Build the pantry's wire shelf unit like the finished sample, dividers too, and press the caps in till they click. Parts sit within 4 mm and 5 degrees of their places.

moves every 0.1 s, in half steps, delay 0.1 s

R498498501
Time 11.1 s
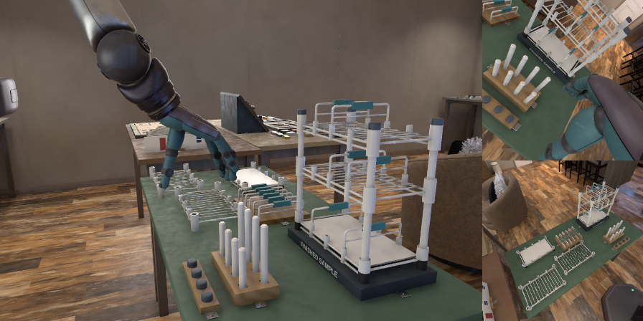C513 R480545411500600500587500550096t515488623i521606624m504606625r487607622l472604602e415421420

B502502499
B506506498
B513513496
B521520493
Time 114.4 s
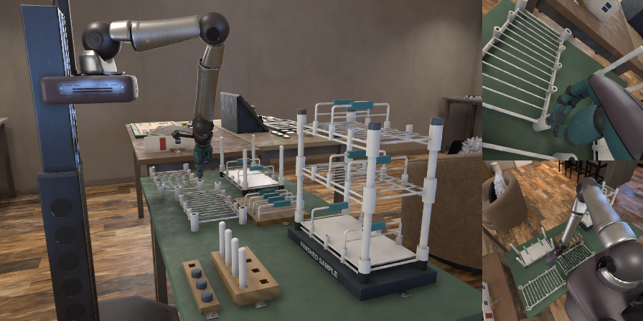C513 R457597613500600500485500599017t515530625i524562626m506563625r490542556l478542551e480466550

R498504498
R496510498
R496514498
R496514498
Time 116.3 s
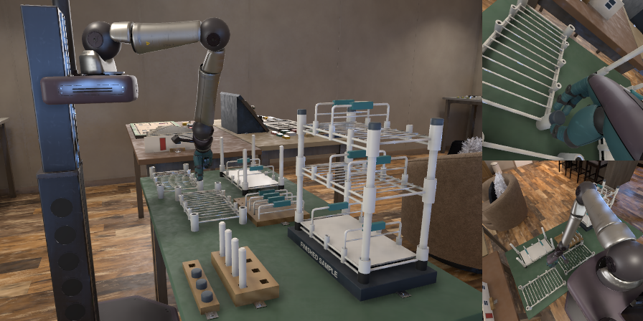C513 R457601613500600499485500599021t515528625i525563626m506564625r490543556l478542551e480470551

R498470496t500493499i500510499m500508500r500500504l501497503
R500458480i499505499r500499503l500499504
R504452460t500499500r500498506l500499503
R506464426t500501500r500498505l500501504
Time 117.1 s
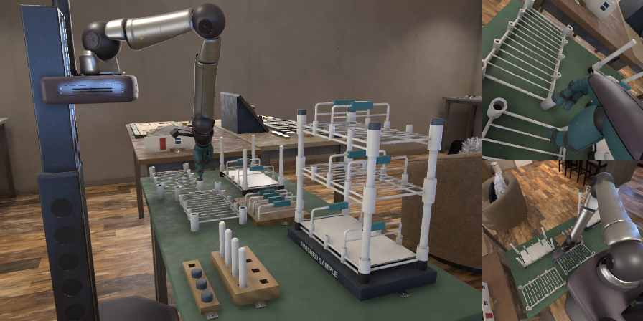C513 R460593597500600500485500599036t515521624i524572625m506572625r490540565l479539559e477463534

R544514372
R551516381
R550522393
R541532416e503522494
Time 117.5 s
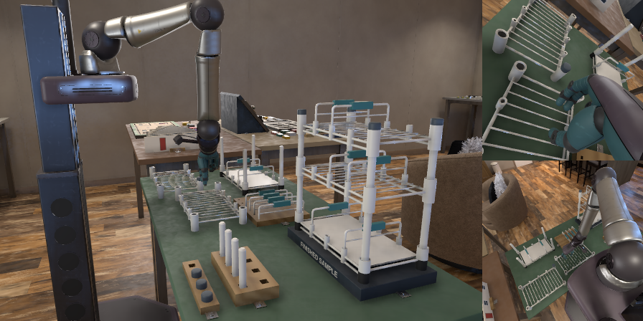C513 R467596577500600500485500599036t515521624i524572625m506572625r490540566l479539560e476458534

R530538441e505534494
R516532467
R508518485
hold
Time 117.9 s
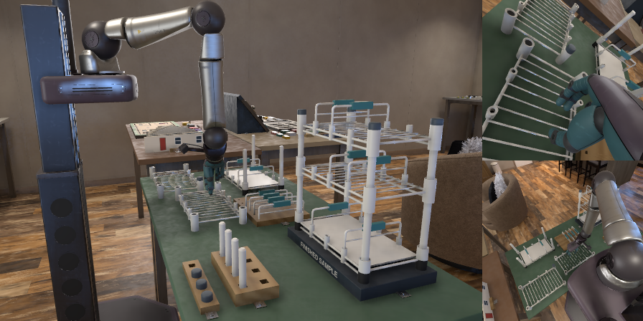C513 R472601568500600500485500599036t515521624i524572625m506572625r490540566l479539560e477461533

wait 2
Rt500493500i500506500m500507500
Rt500481500i500518500m500518500
Ri500517500m500517500
Ri500511500
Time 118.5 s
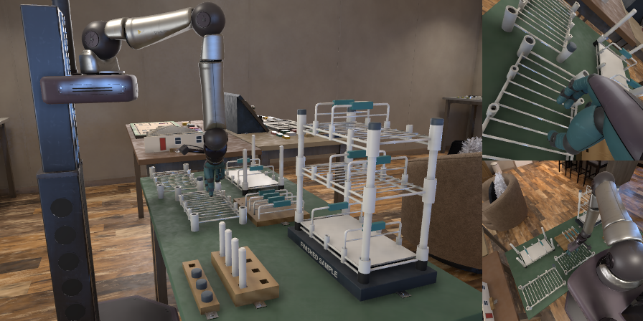C513 R472601567500600500485500599052t515514624i524580625m506581625r490540566l479539560e477462533

hold
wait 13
R498498500
R496492498502496500500
R493488493502490500500
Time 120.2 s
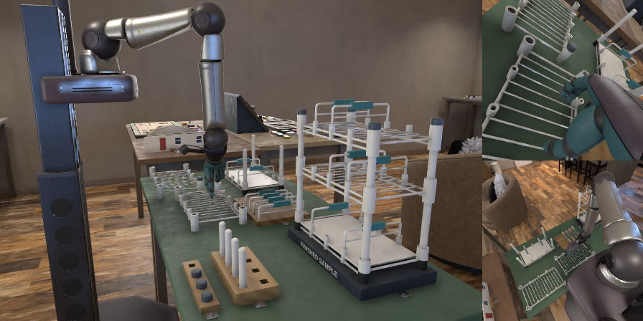C513 R472601567500600500485500599074t515502624i524591625m506591625r490540566l479539560e477462533

R488496485500480500500
R484510478500472500500
R486524480500472500500
R490528485500476500500
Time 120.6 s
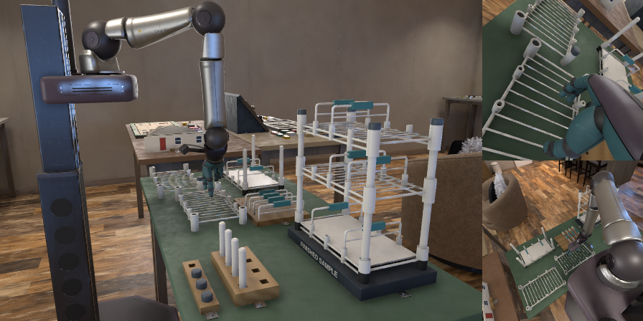C513 R471601566500600500477500597074t515502624i524591625m506591625r490540566l479539560e478462535

hold
R496510498
hold
hold
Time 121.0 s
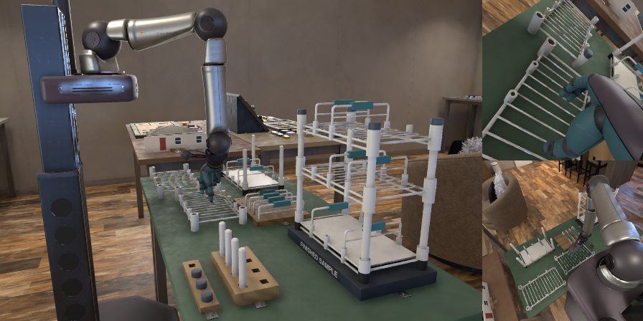C513 R470604564500600500467500594074t515502624i524591625m506591625r490540566l479539560e478465538

hold
R498508498
R498514498
R498522498
R498524498
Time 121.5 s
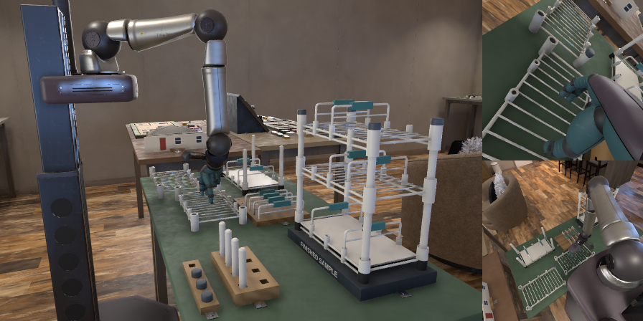C513 R470606564500600500467500594074t515502624i524591625m506591625r490540566l479539560e479466538

R498524500
R498522500
R498518500
R498516500
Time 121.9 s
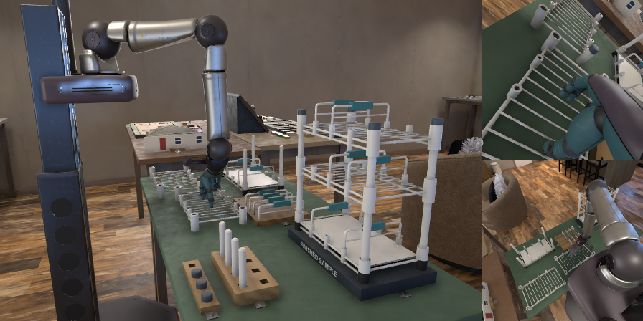C513 R470610564500600500467500594074t515502624i524591625m506591625r490540566l479539560e479470538

hold
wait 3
Rm500501500
hold
R496502500
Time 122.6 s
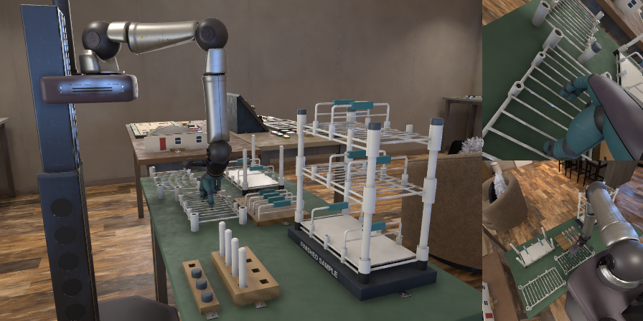C513 R470611563500600500467500594074t515502624i524591625m506591625r490540566l479539560e479472538

hold
hold
Rm500502500
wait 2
Rt500512500i500488500m500489500
Rt500506500i500497500m500497500r500500499
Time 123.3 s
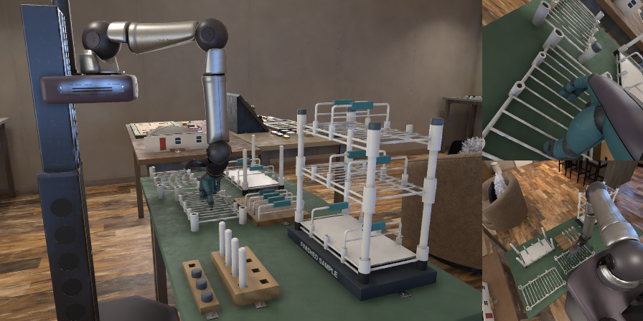C513 R469612563500600500467500594073t515503624i524591625m506590625r490540566l479539560e479472538

Rt500510500i500497500m500496500r500500497l500500498
Rt501515500i499496500m500496499l501500497
Rr500500497
R498498500t501516499i500492500m500492499r500500497l501501497
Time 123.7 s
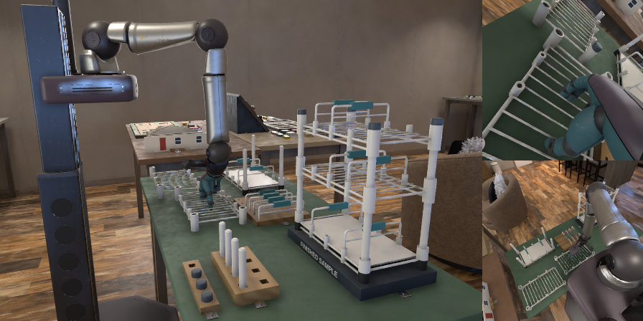C513 R469612563500600500467500594066t515507624i523588625m506588625r490540564l479539557e479473538

Rr500500497e499496494
Rr500500497l500500498
Rr500500497l500500498
hold
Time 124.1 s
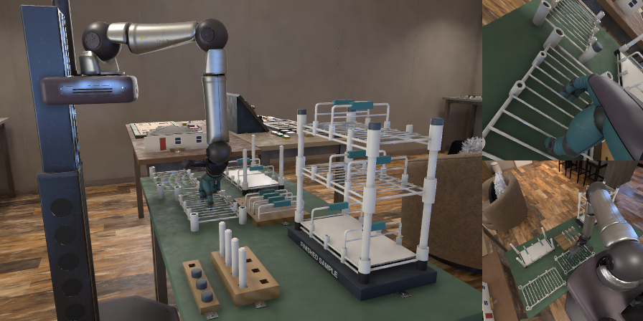C513 R469612563500600500467500594065t515508624i524588625m506587625r490540560l479539554e479473538

Rr500501498l500501498
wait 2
R500494500r499501499l500501499
R498490500
R498484500
R498476500r500501499l500501499
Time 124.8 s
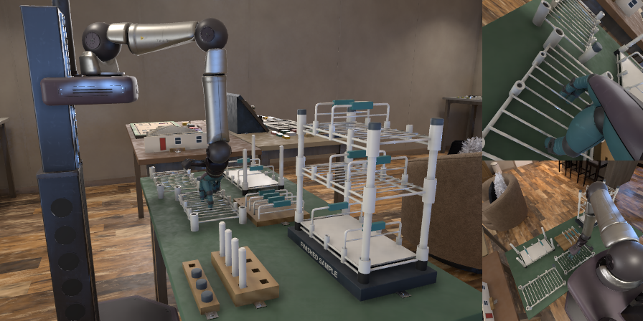C513 R469611563500600500467500594065t515508624i524588625m506587625r490541557l478541552e479472537

R498470500
R498456500
R500442502
R502424504
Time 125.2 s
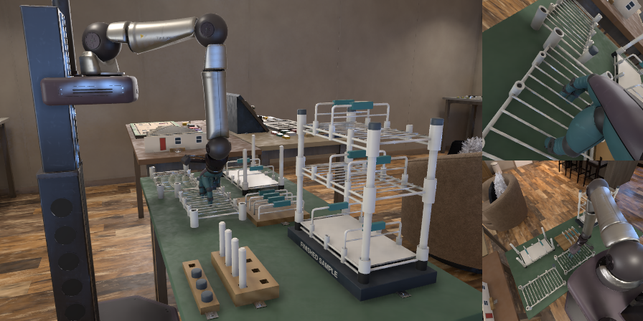C513 R469608563500600500467500594065t515508624i524588625m506587625r490542556l478542551e479468537

R501410508e489414511
R504394515e482398516
R510378523e475386525
R516370538
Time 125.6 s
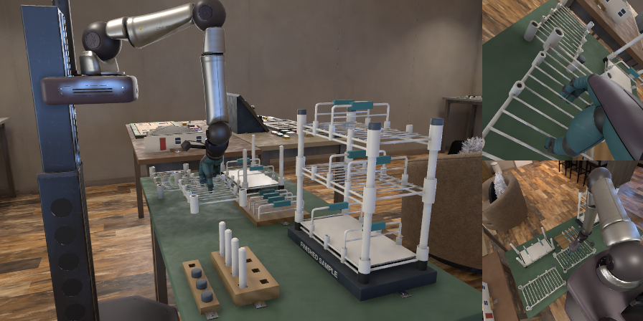C513 R470595564500600500467500594065t515508624i524588625m506587625r490542556l478542551e477456539

R522368555
R530376574500498500500
R538390593
R547412610
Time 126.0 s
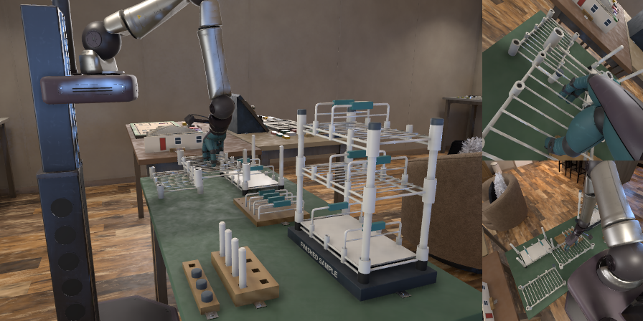C513 R473575572500600500467500594065t515508624i524588625m506587625r490542556l478542551e472437547

R553434620e473462580
R557452629e482484576
R560462633
R560468635
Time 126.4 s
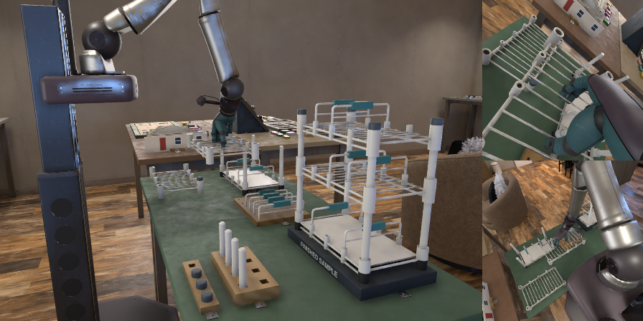C513 R482563590500600500466500594065t515508624i524588625m506587625r490542556l478542551e467428560

R560470637
R560472635502498500500
R560472635
R560472633
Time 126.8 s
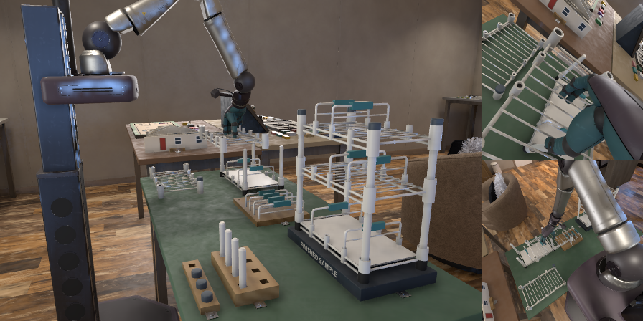C513 R491559611500600500466500594065t515508624i524588625m506587625r490542556l478542551e465430573

R558474631e495538570
R555480625500500498500e497544564
R550488614
R542500595
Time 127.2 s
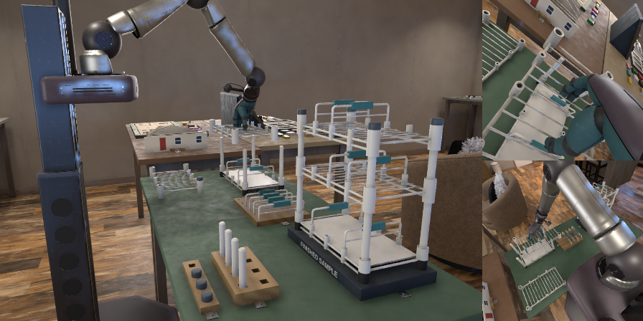C513 R501555633499600500465500594065t515508624i524588625m506587625r490542556l478542551e464435585

R534514576
R523524551
R513530530
R507526513
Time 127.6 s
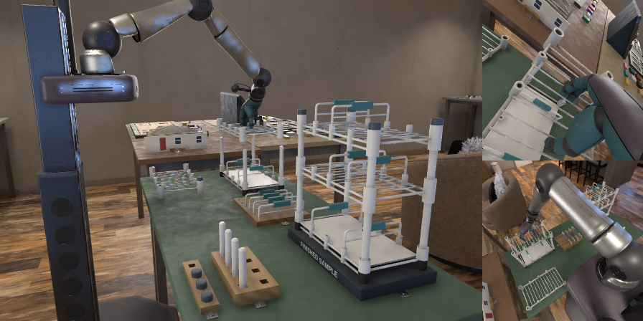C513 R507557646500600500465500594065t515508624i524588625m506587625r490542556l478542551e464444592

hold
R500504498
hold
hold
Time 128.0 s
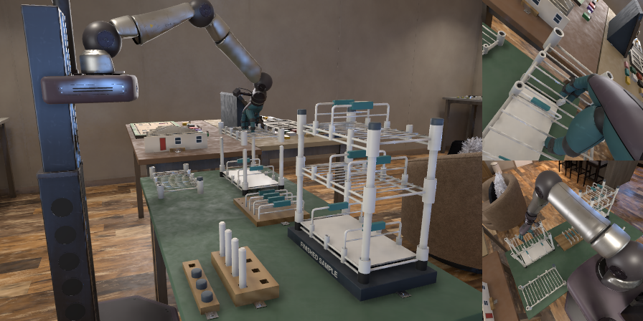C513 R508561648500600500465500594065t515508624i524588625m506587625r490542556l478542551e465448594

hold
hold
R498496496
R499494494
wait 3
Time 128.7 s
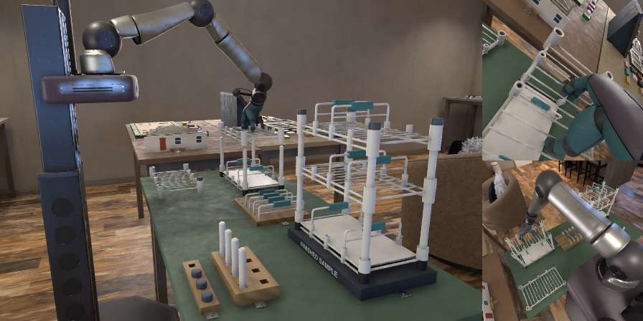C513 R508560648500600500465500594065t515508624i524588625m506587625r490542556l478542551e465448593

hold
Rt500514499i499491500m500493499r500501499l501499501
hold
hold
Ri499492500l501499501
hold
Rl501499501
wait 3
R498504498
R498512496498500502500
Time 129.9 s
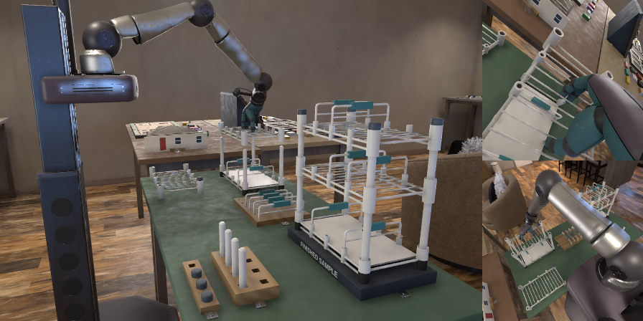C513 R508560648500600500465500594065t515507624i524587625m507587625r490543556l479540552e465448593

R498518496
R498516496
R500512498
R498508498
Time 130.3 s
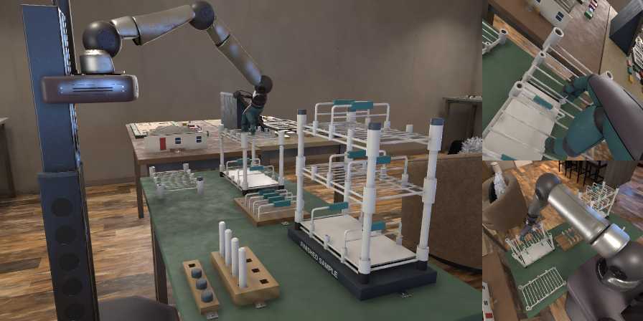C513 R508563648499600499465501594065t515507624i524587625m507587625r490543556l479540552e465450594

R498508498
R498508498
R498510498
R498512498
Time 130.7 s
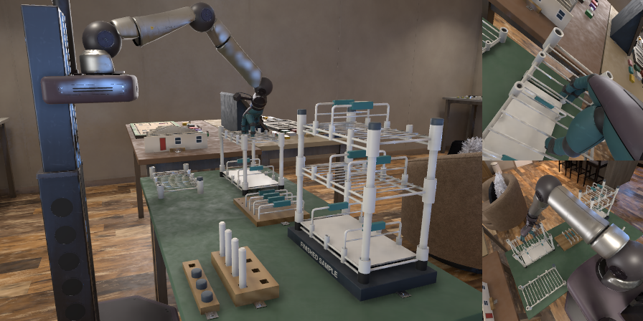C513 R508565648499600499465501594065t515507624i524587625m507587625r490543556l479540552e466452594

R498514496
R498516496
R500516496
R498514498
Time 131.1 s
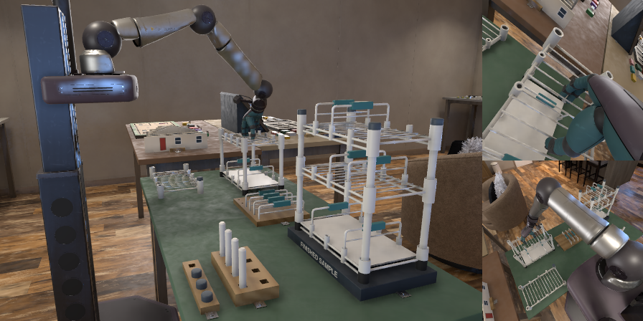C513 R508568648499600499465501594065t515507624i524587625m507587625r490543556l479540552e466454595

R498510498
R498506498
R498504498
hold
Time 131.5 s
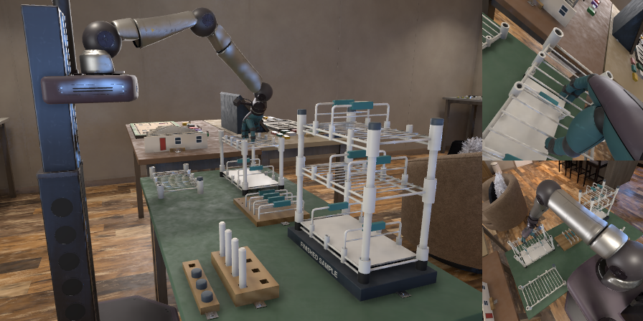C513 R508570648499600499465501594065t515507624i524587625m507587625r490543556l479540552e467456595

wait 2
R498498498t500511499i499494500m500495499l500499501
Rt500504500i500498500m500498500
Rt500499500i500501500m500501500l500501500
Rt500497500i500503500m500503500l500501500
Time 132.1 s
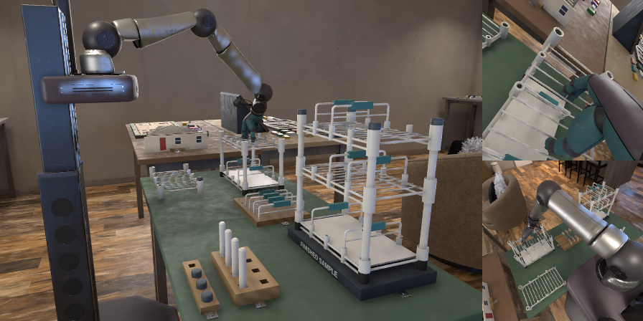C513 R508571648499600499465501594067t515507624i524588625m507588625r490543556l479539553e467456595

Ri500503500m500503500
hold
Rl501500500
R498496498i500499500m500501500
R498494498
R498486498m500501500e503494492
R498476498m500501500e501486492
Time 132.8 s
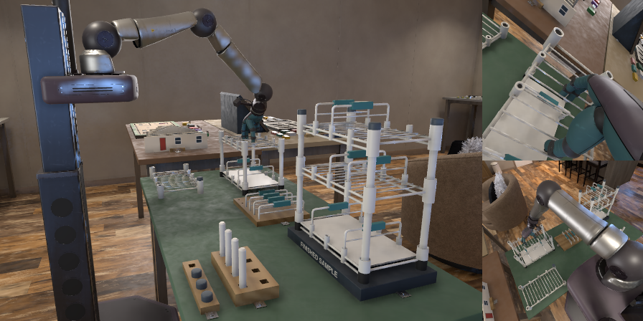C513 R508571648499600499465501594072t515504624i524591625m507591625r490543556l479540552e467456595

R500462496
R498454496t500499500m500499500r500498502l500500502
R498462498r500499504l500500503
R498476498r500497504l500499503
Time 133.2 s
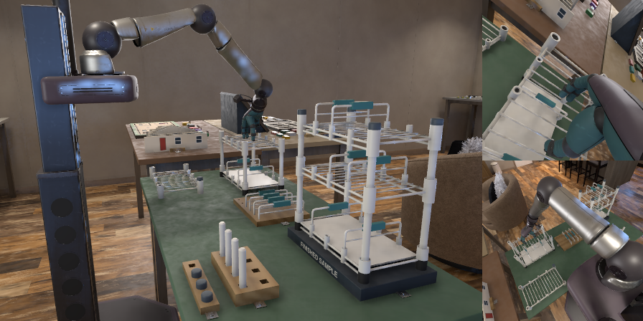C513 R508566648499600499465501594072t515504624i524590625m507591625r490543556l479540553e466452594

R498490498r500499506l500500502
Rr500499503l500500502
Rr500500502
Rr500500502l500500502
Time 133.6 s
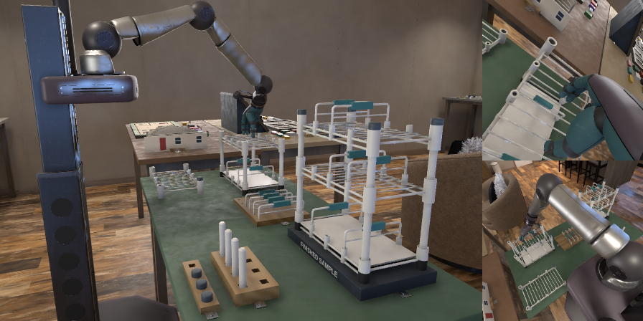C513 R508563648499600499465501594072t515503624i524590625m507590625r490540562l478540556e466450594

R498490496t500513500i500488500m500488500r500500504l501499503
R499478492
R503468474500504500500t500512500i500488500m500488500
R506468444502510500500t500510500i500488500m500488500
